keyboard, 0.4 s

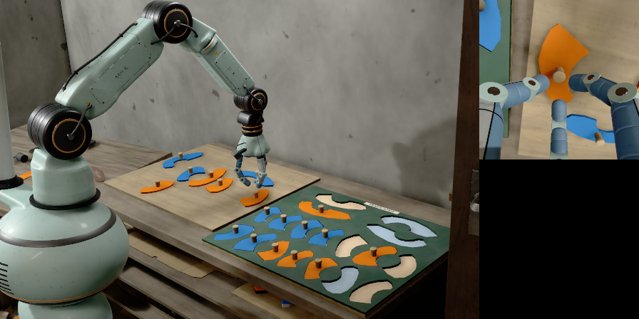R 0 750 1772, 0 100 0, -45 0 89, 26, tips 0 -21 146, 18 10 146, -18 11 147. Base. Camera 817, -2 36 93, 100 6 0

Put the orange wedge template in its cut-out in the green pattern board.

> a1 f23 s1 q1 x9 thumb 0 4 1 index -3 -2 1 middle 5 -3 0
